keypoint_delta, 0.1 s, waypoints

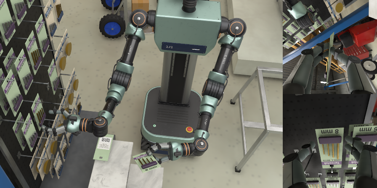R -396 1183 857, -99 -2 13, -13 -1 -99, 76, tips 0 -47 146, 12 46 147, -12 47 147. L 62 1279 742, -97 -7 -22, 7 82 -56, 0, tips 0 7 145, 12 -5 147, -12 -6 146. Camera 1741, 1 76 65, 100 -2 0

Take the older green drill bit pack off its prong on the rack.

R478498504498501493501502502t500500500i500499500m500499500 L500501501500499499500499499t500481489i500517491m500515493
